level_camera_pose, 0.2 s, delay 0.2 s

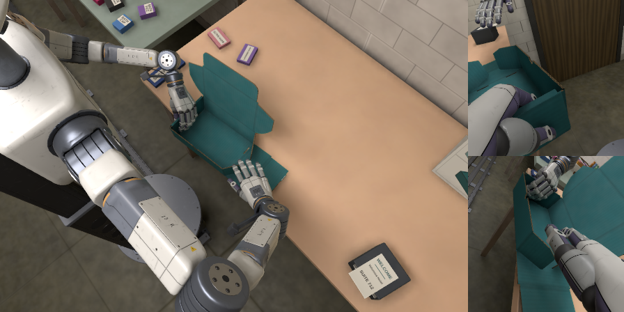R -26 1023 289, -5 99 13, -36 -14 92, 30, tips 55 104 75, 27 143 96, 4 153 102, -17 144 97, -40 122 85. L -284 1096 583, -24 88 -41, -62 19 76, 2, tips 18 -54 122, 20 -73 125, 4 -70 125, -12 -66 121, -27 -69 109. Camera 1933, -7 92 38, 100 7 0
R493756322495599513464486592030t500500500i500500500m500500500r500500500l500500500 L429774396476588459438519576002t500500500i500500500m500500500r500500500l500500500

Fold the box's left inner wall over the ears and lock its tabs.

R494756322495599513464486592030t500500501i501500500m500501500r500500501 L429775398469587462446517583000t502469480i500520495m500509497r500503499l501500500
